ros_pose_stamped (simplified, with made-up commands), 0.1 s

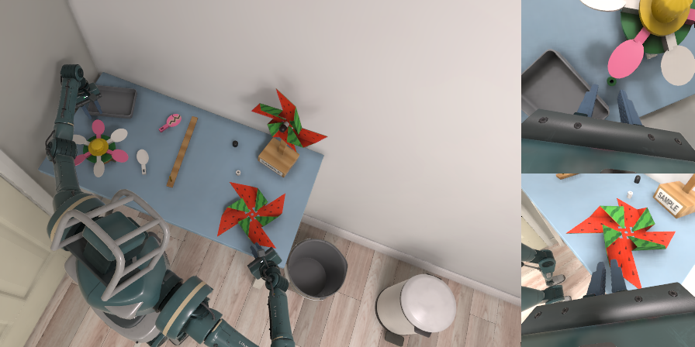R 377 -248 54, 41 67 -62, 91 -29 28, 11. L 420 604 73, -10 -26 -96, -94 34 0, 36. Base. Camera 15 -376 1612, 36 17 -92, 59 -80 8
right_pose: {position: {x: 0.3771, y: -0.2479, z: 0.0543}, orientation: {x: -0.689, y: -0.579, z: -0.412, w: 0.140}}
right_gripper: {position: 0.0110}
left_pose: {position: {x: 0.4197, y: 0.6040, z: 0.0729}, orientation: {x: 0.568, y: -0.811, z: 0.081, w: 0.115}}
left_gripper: {position: 0.0360}
base: {forward: 0.0000, left: 0.0000, turn_left: 0.000}

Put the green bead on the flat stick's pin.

right_pose: {position: {x: 0.3771, y: -0.2476, z: 0.0541}, orientation: {x: -0.689, y: -0.579, z: -0.412, w: 0.141}}
left_pose: {position: {x: 0.4173, y: 0.6019, z: 0.0653}, orientation: {x: 0.568, y: -0.811, z: 0.081, w: 0.116}}
base: {forward: 0.0000, left: -0.0001, turn_left: 0.000}
